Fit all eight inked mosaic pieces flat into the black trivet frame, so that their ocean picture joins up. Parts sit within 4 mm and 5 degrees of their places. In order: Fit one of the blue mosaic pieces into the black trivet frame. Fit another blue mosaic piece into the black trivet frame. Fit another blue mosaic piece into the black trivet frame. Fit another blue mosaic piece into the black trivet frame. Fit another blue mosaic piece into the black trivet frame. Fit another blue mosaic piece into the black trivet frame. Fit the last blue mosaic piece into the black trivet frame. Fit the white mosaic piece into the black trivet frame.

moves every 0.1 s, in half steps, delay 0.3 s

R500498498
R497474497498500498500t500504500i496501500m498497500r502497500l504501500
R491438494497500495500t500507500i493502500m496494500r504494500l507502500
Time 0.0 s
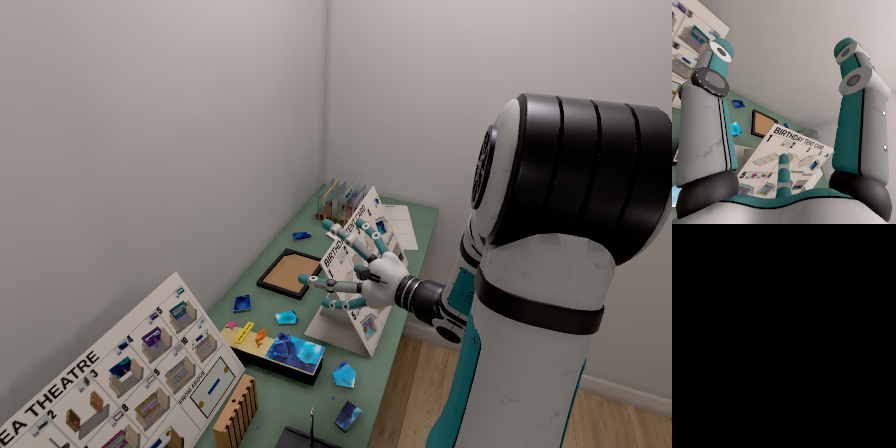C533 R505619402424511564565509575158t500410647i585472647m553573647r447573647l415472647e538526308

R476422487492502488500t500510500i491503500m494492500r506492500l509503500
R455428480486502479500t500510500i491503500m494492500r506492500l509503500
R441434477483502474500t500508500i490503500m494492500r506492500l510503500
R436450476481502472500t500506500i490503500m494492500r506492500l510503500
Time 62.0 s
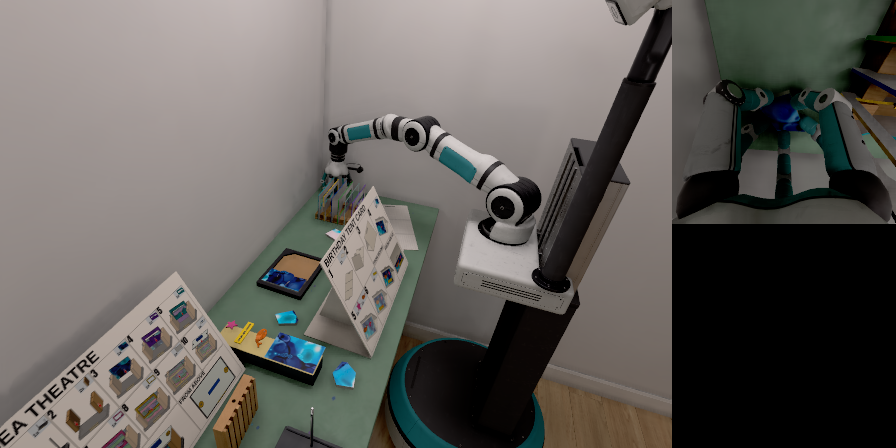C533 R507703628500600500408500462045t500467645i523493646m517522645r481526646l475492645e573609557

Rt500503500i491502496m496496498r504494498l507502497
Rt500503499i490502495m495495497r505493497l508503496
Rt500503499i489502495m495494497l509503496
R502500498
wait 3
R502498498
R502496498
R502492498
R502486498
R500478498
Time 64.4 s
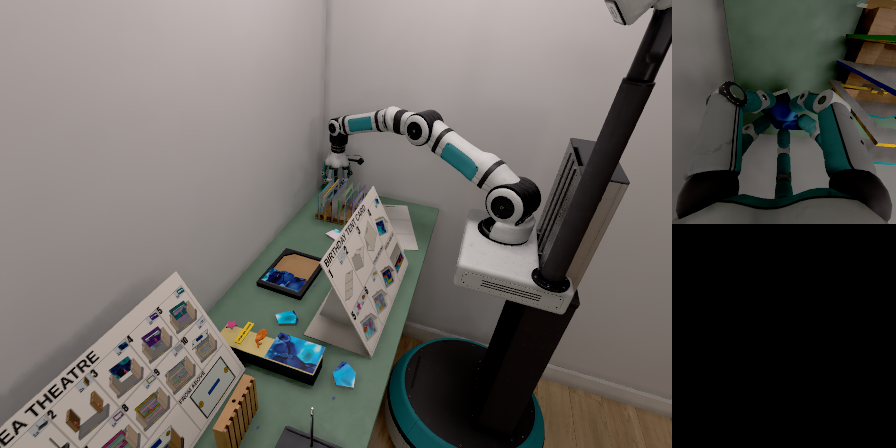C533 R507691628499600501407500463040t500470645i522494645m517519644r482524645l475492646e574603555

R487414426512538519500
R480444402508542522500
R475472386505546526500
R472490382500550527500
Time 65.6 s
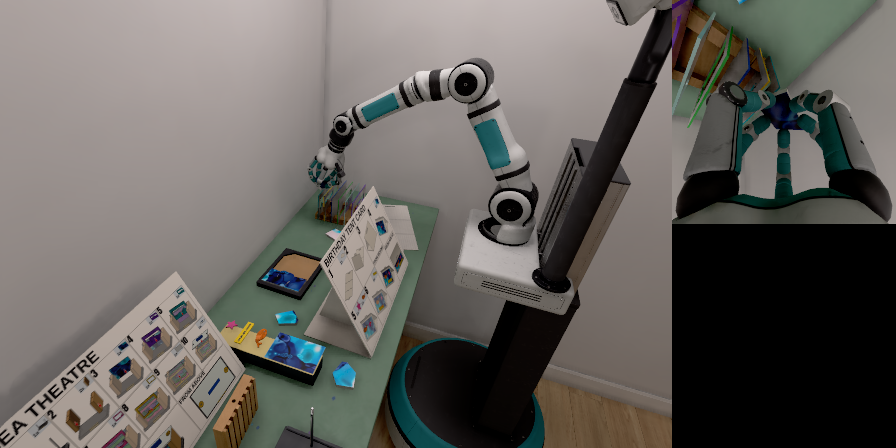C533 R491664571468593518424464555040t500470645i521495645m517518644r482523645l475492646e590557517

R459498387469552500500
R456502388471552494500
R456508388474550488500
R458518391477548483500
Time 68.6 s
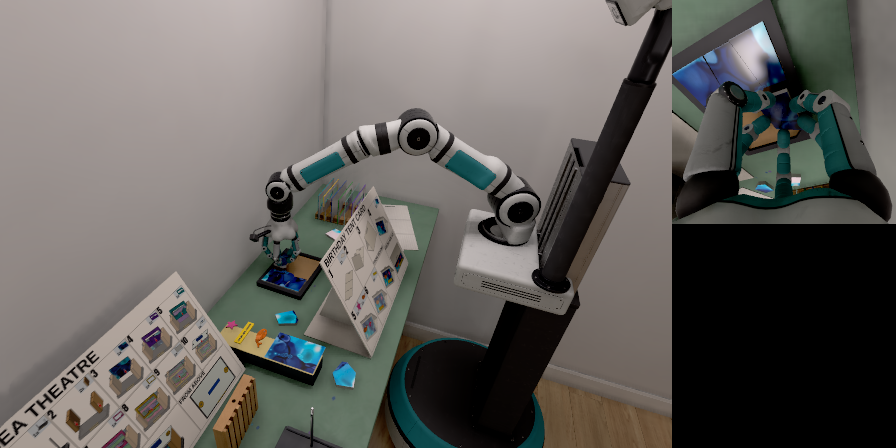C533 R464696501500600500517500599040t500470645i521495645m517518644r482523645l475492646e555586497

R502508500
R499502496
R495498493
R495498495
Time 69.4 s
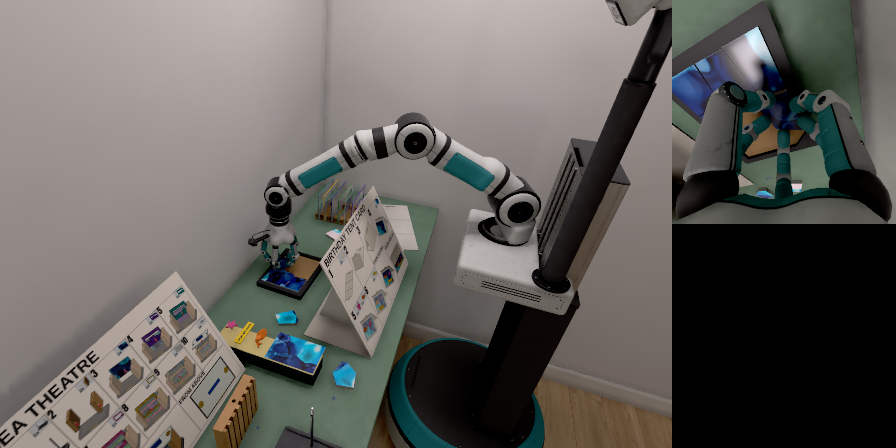C533 R463699500500600500518500598040t500470645i521495645m517518644r482523645l475492646e553589497

Rt500499500i498499498m498502499r502498499l504501498
Rt500492501i510495501m504510501r496506501l492498500
Rt500487502i519492502m508516503r493511502l485495501
Ri519493502r492511502l484495502
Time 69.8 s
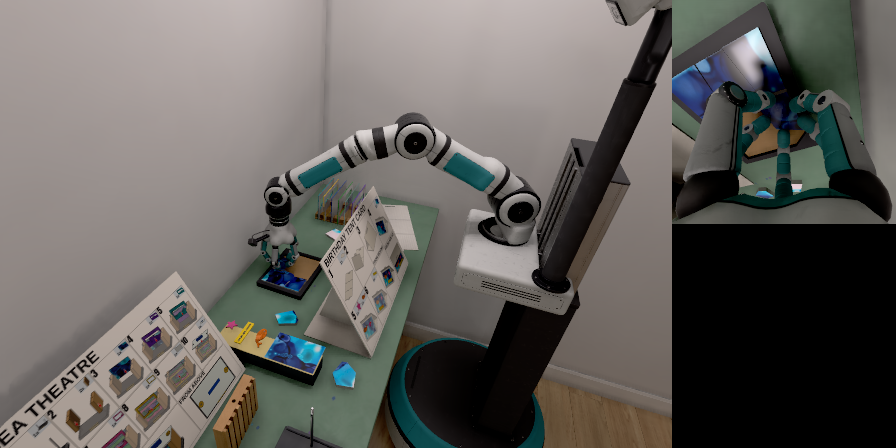C533 R463699500500600500518500598040t500470645i521495645m517518644r482523645l475492646e553589497

Rm506509501l489497501
R502498500
Rt500499500
hold
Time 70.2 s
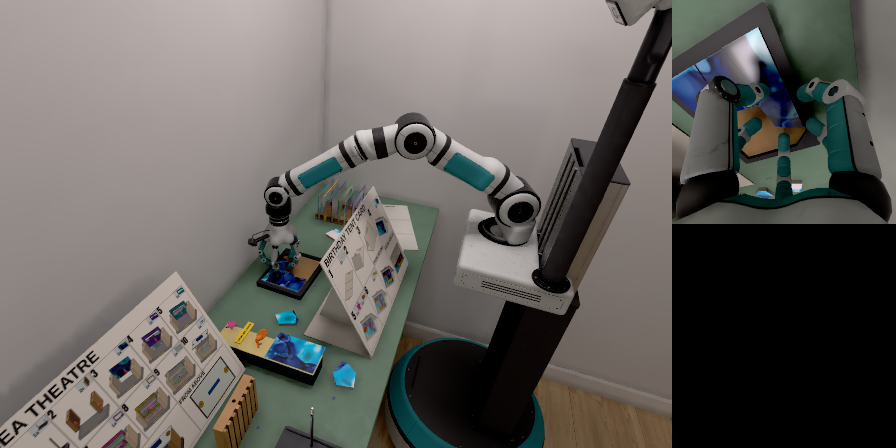C533 R463699500500600500518500598066t500458647i538487647m524532647r476533647l462488647e553589497

hold
R502496500
R502490500
R502480500
R503452503
R503420503500498502500
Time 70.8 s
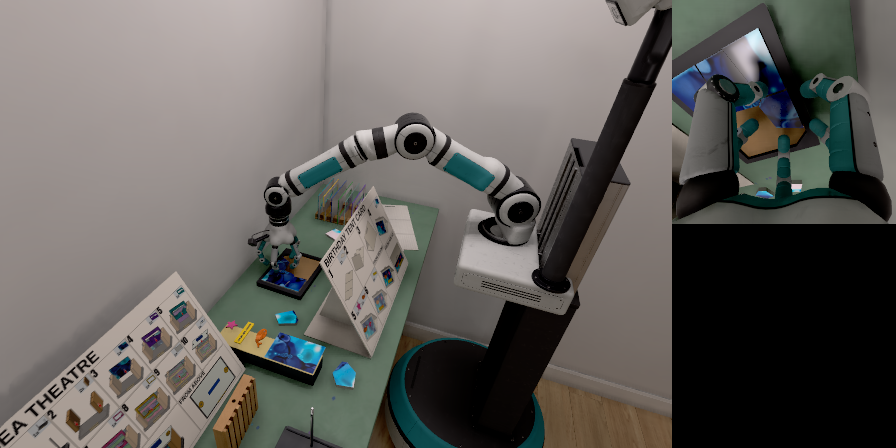C533 R463699500500600500518500598070t500457647i541486647m526535646r475535647l459487647e553589497

R504394501501494506500
R504380501500490510500
R504374501501488513500
R504376501501486513500
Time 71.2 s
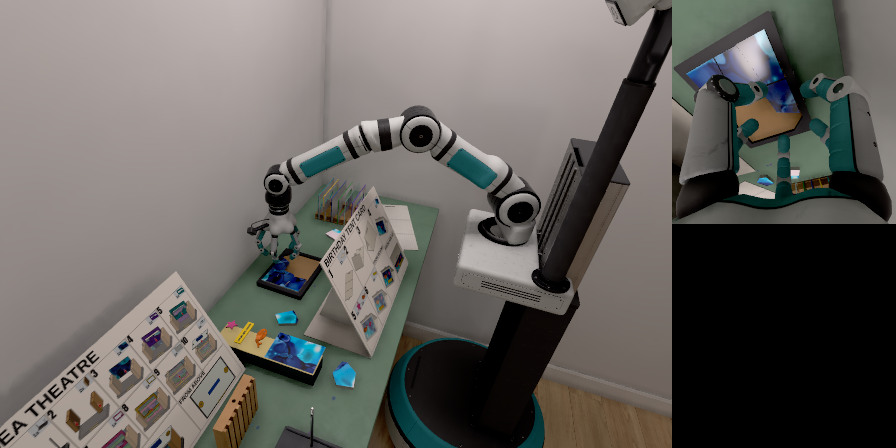C533 R463687500499600500516500599070t500457647i541486647m526535646r475535647l458487647e556584497

R504376499503482515500
R507376495503480517500
R516378481503480517500
R524388462503478517500
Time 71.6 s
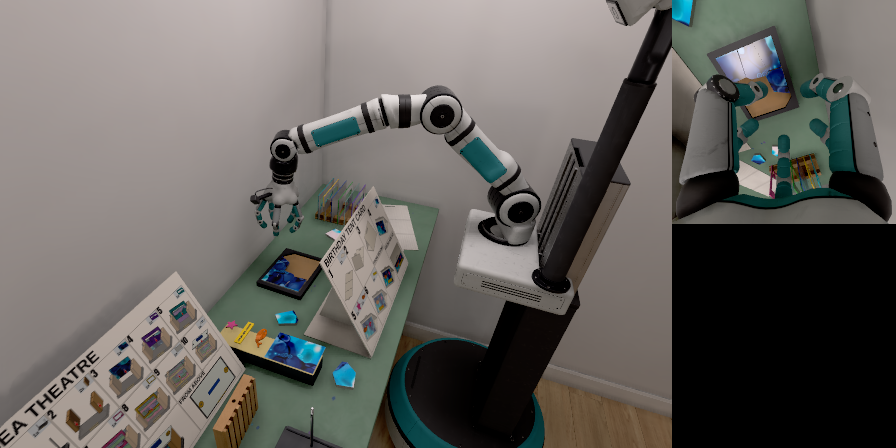C533 R463660500489599500507500600070t500457647i541486647m526535646r475535647l458487647e567571496

R535402440503476517500
R545418424503476515500
R552438411503476515500
R554454401501474513500
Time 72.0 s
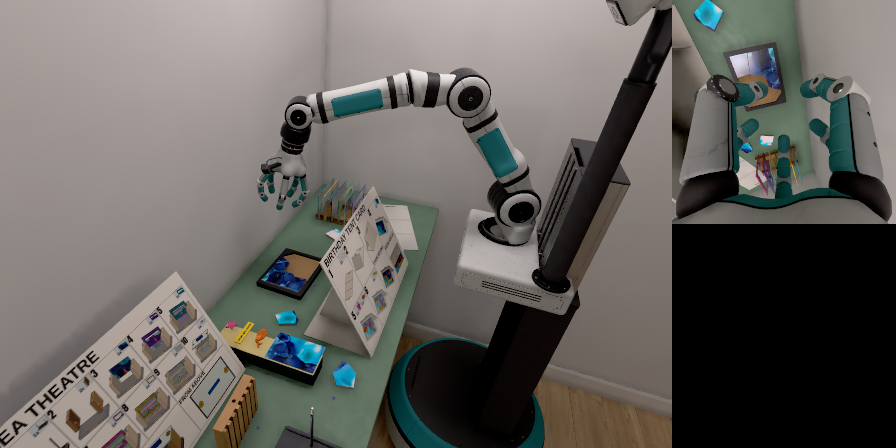C533 R466636494476597500490498600070t500457647i541486647m526535646r475535647l458487647e580559494

R556468397500474508500
R559478396499474504500
R559488394500472502500
R560494392502472500500
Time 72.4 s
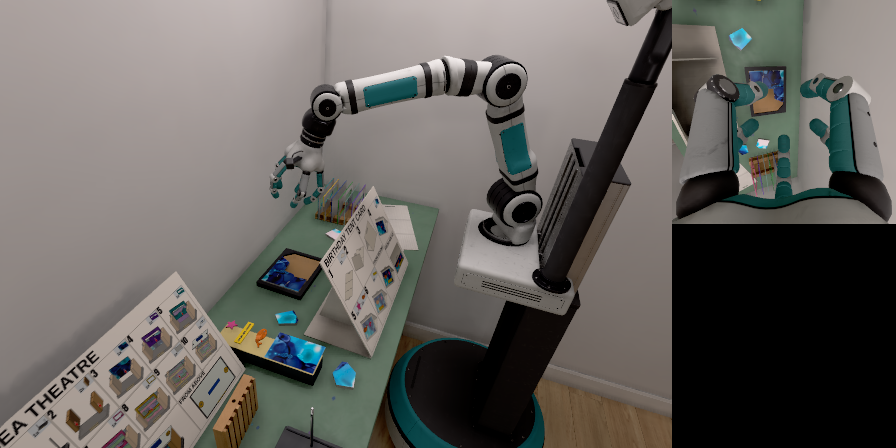C533 R476623474466594496472494596070t500457647i541486647m526535646r475535647l458487647e596551490

R558496392502472500500
R557496394500472498500
R559500394500472498500
R559502394500472498500
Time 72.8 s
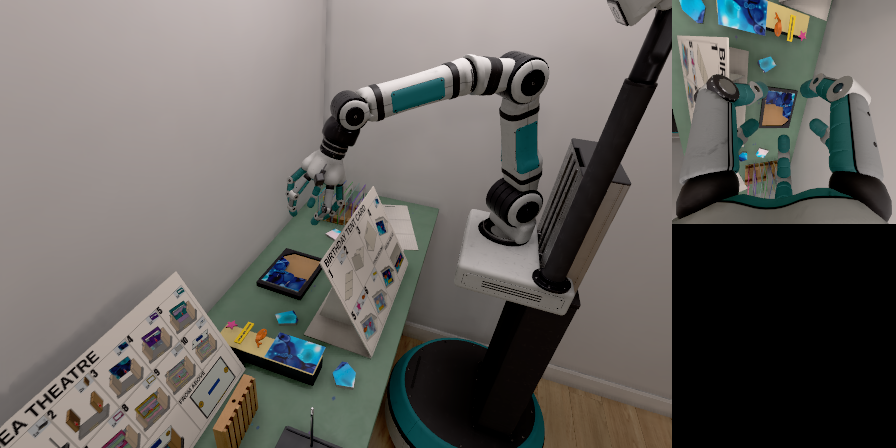C533 R489621450466594491454492588070t500457647i541486647m526535646r475535647l458487647e606547486

R557508394501472496500
R557514396504472493500
R555526397506472491500
R552538399506474489500
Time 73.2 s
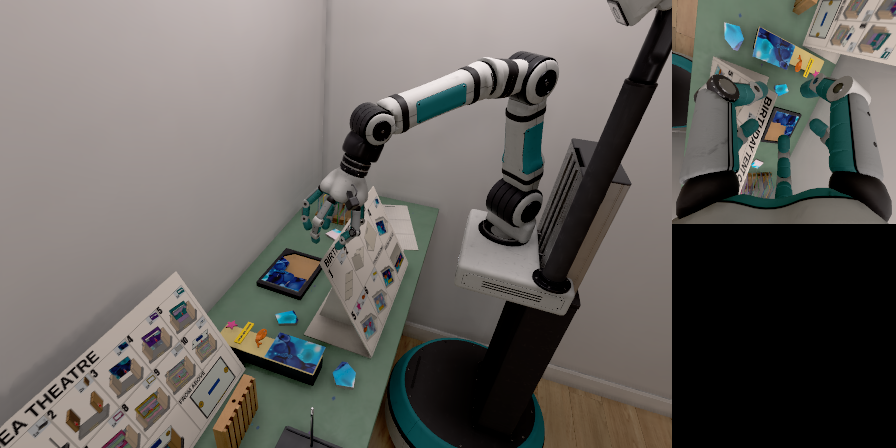C533 R501622427469594485436491577071t500457647i541486647m526535646r475535647l458487647e610547483

R549556406507476487500
R542570417509476488500
R534590438511478488500
R524606456511480488500
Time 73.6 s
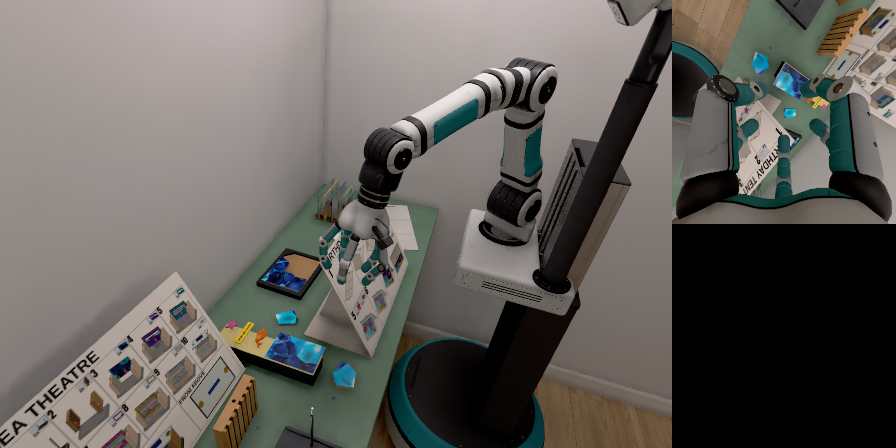C533 R513629404479597485422493562071t500457647i541486647m526535646r475535647l458487647e606549476

R513614476510480490500
R506618491510482490500
R502620500510484490500
R500620502508486491500
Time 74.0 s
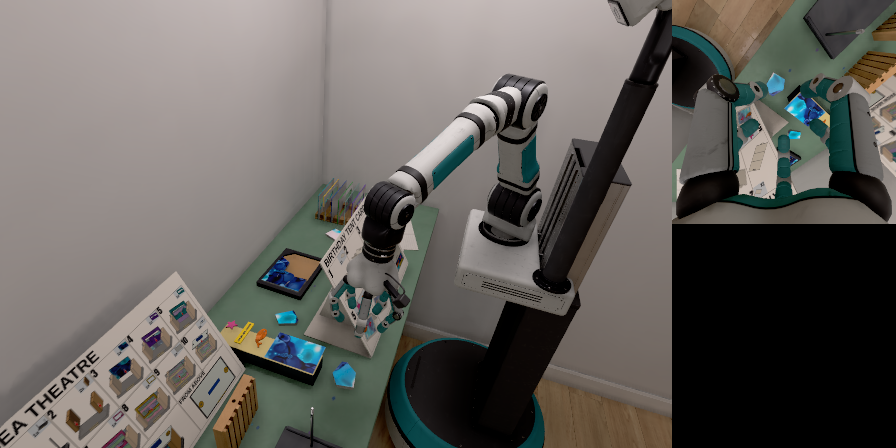C533 R519650391490599491413495548071t500457647i541486647m526535646r475535647l458487647e598555464

R500620502506492493500
R502616502505496495500
R502600502503498497500
R502576500
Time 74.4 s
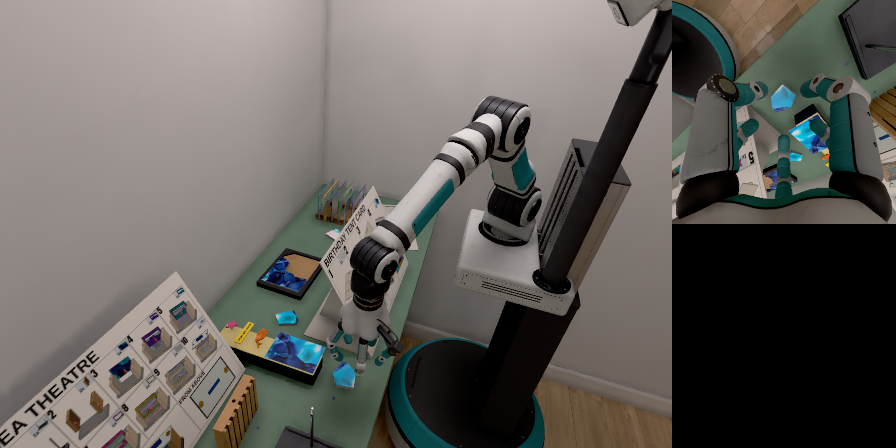C533 R519676391498600498407499538071t500457647i541486647m526535646r475535647l458487647e589564455

R502540500
hold
hold
R502496502
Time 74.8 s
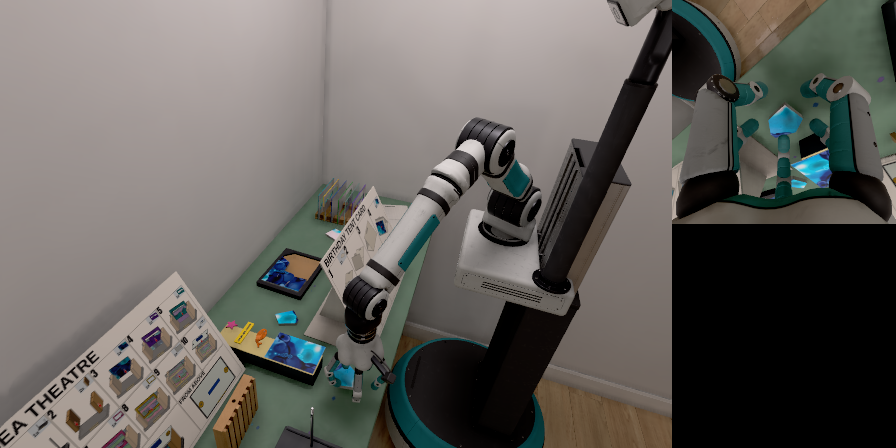C533 R519697391501600500407500537071t500457647i541486647m526535646r475535647l458487647e581574448

hold
hold
hold
R499510504
R499522506
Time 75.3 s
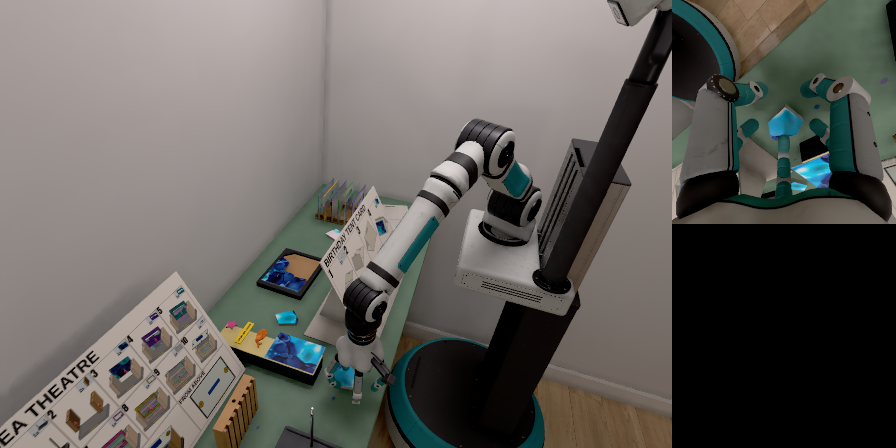C533 R519697391500600500407500537071t500457647i541486647m526535646r475535647l458487647e581575448

R499524504
R502520502
R502514500
R504510501
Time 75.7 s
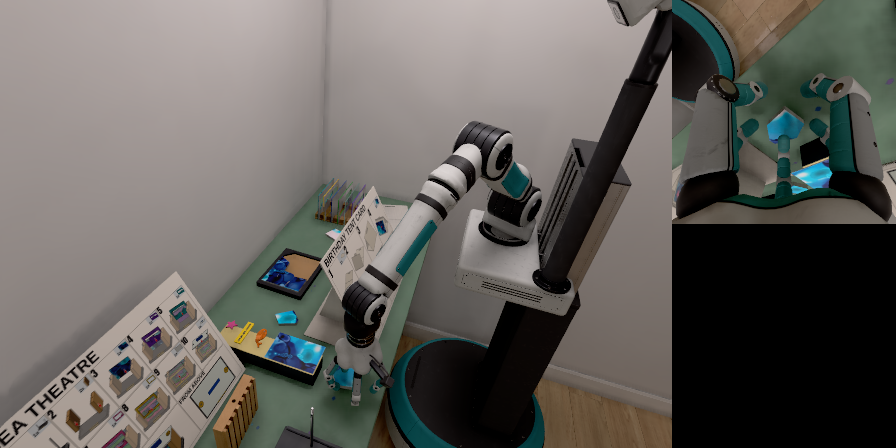C533 R519700392500600500407500537071t500457647i541486647m526535646r475535647l458487647e580576447

R511508496
R520506492
R527506487
R532506486
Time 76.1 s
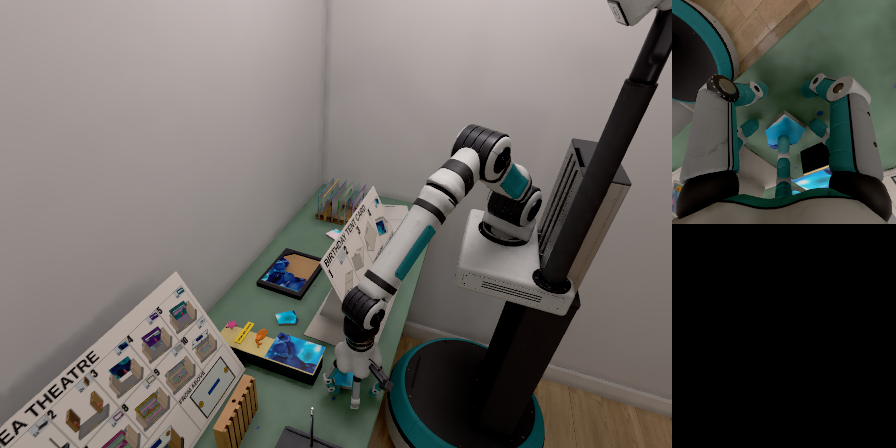C533 R519702392500600500407500537071t500457647i541486647m526535646r474535646l458487647e579577447

R529506488r501497501
R524506491r501496501
R518502494
R511496498r501495500
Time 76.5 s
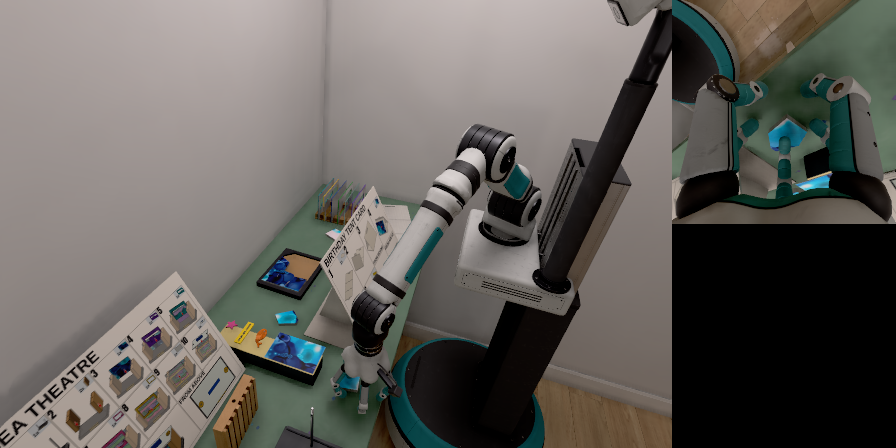C533 R523702389499600501407499537073t500457647i541486647m526535646r474538646l458487647e581577445

R506486501r501495500
R503478503
R502482502r500501500
hold
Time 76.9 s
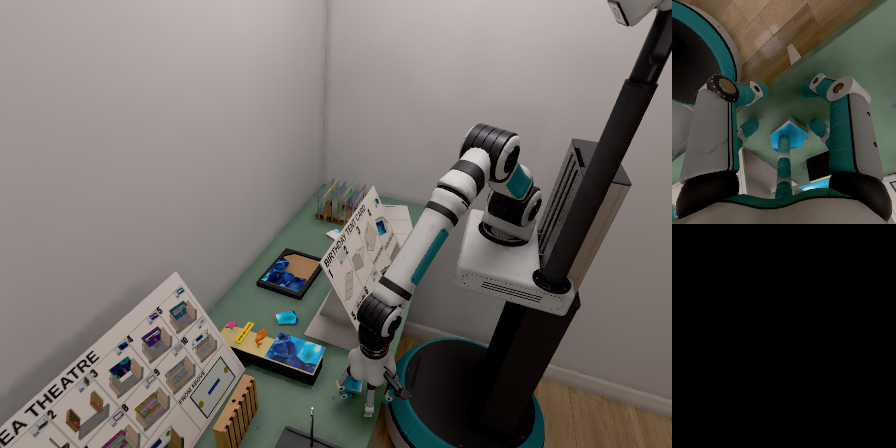C533 R526702388500600501407499537071t500457647i541486647m526535646r475535647l458487647e583576445

hold
hold
hold
R501482504487498514500t500498500i501500500m501501500r499502500l499499500
R500466510474498527500t500497500i502499500m501502500r498503500l498499500
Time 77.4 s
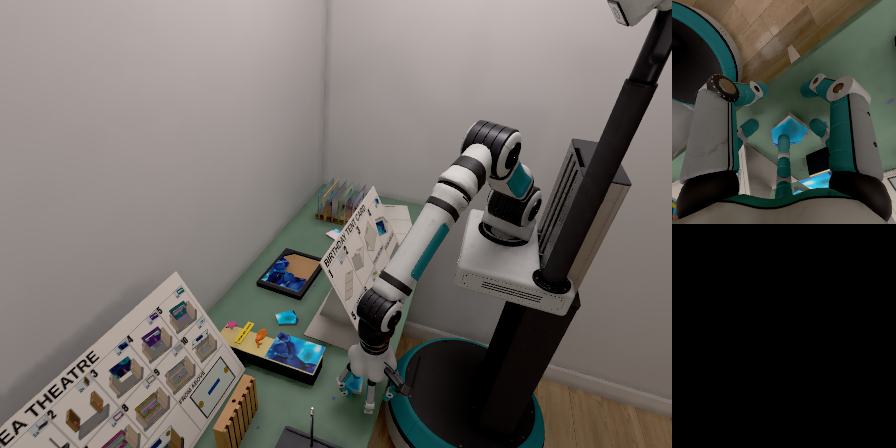C533 R526700388500600500407500537070t500457647i541486647m526535646r475535647l458487647e583575446

R488462528468498536500
R475474540473496533500m501501500
R467494540499496504500i501500500
R469510532528496473500
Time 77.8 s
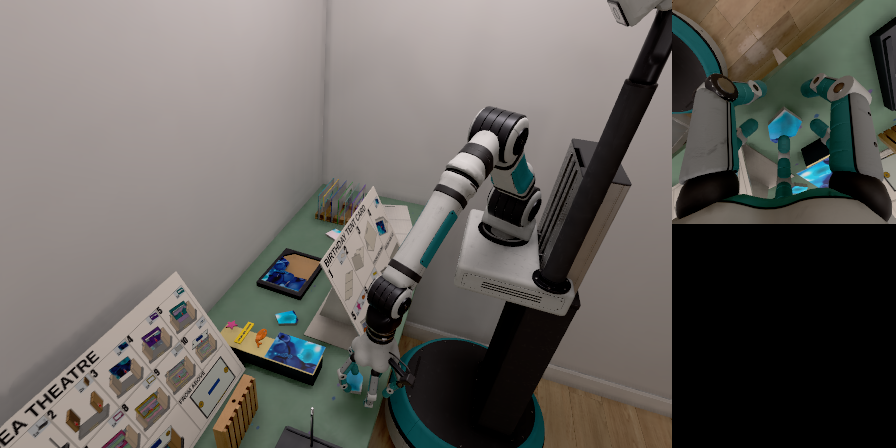C533 R525695389487598488407493536074t500455647i543486647m526536647r474537647l457486647e587568450

R475524519534498466500
R490526510524500472500
R499516506514500484500
hold
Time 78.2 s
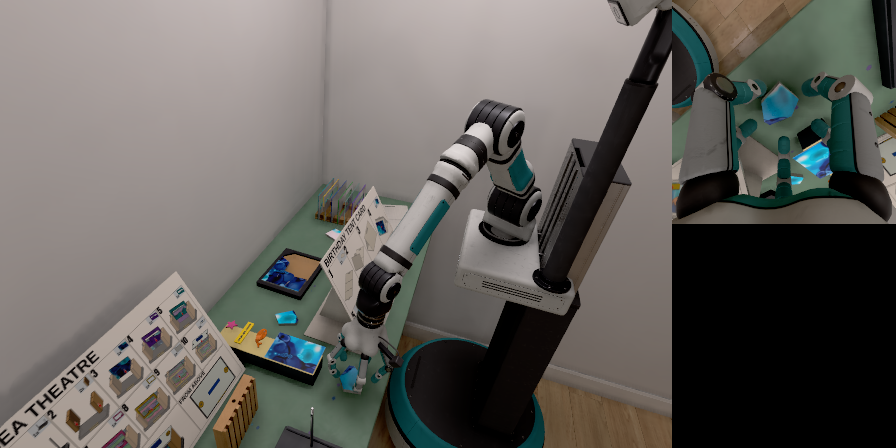C533 R518695396490599491406494533076t500454647i544486647m527537647r473538647l457486647e586566454

hold
hold
hold
hold
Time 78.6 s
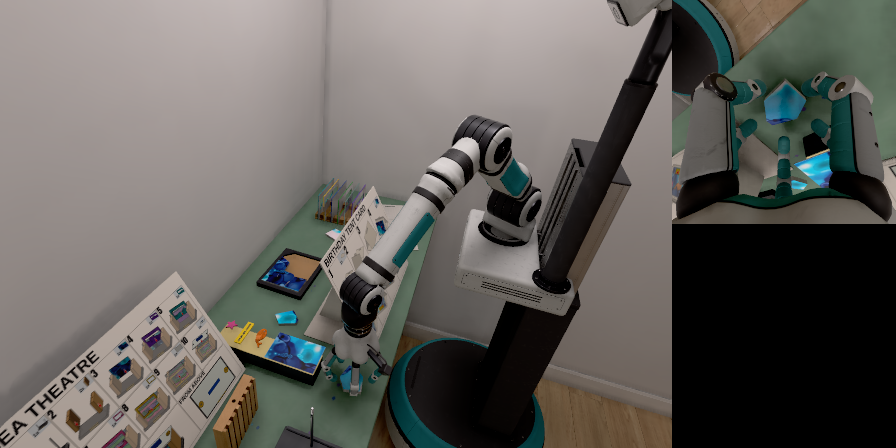C533 R518698397500600500406500533076t500454647i544486647m527537647r473538647l457486647e580574450

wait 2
R502508502t500502500i498501500m499499500r501498500l502501500
R499518504t500505500i495502500m497496500r503495500l505502500
R500522502500498500500t500505500l505502500
R502518502t500505500i495502500m497496500r504495500l505501500
R504512501t500505500i495501500m497496500r504495500l505501500
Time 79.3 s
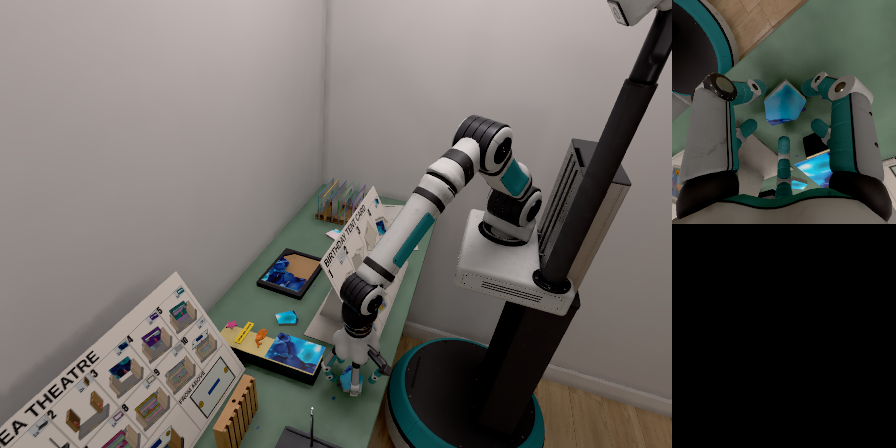C533 R518699397500600500406500533076t500454647i543486647m527537647r473537647l457486647e580574450

R502506500t500505500i495501500m497496500r504495500l505501500
R502502500t500505500i495501500m497496500r504495500l505502500
Rt500505500i495502500m497496500r504495500l505502500
Rt500505500i495502500m497496500r501499500l501500500
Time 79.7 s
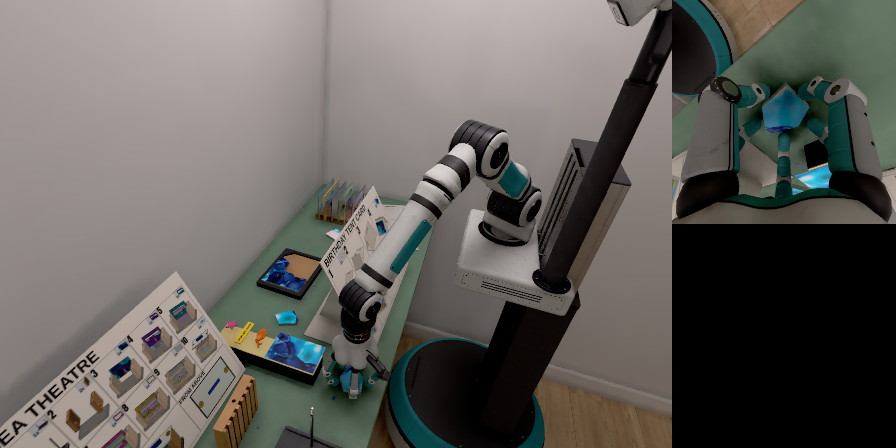C533 R518703398500600500405500532063t500461647i537488647m523532646r477531647l463488647e578576449

Rt500505500i500500499m497496500
Rt500500499i500500499m497496500
Rt500501499i498501499m500499500r502497499l502501499
Rt500505498i492502498m497496498r505493497l507502498
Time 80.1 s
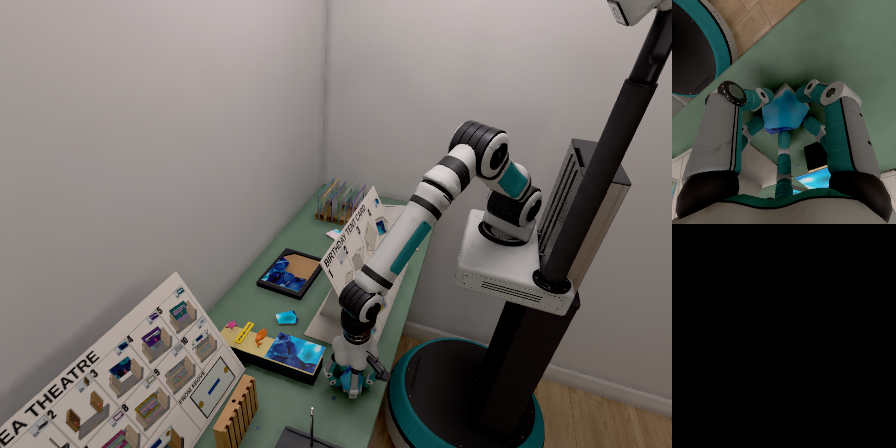C533 R517704397500600500405500532052t500467647i534489647m520527647r480528648l466489647e578576449

Rt500509497i488504496m495493496r507490495l511504496
Rm494493496r507490496
Rt500506498i491503497m496495497r505492497l508503497
hold
Rt500502500i492502498m497496499r504493498l507503498
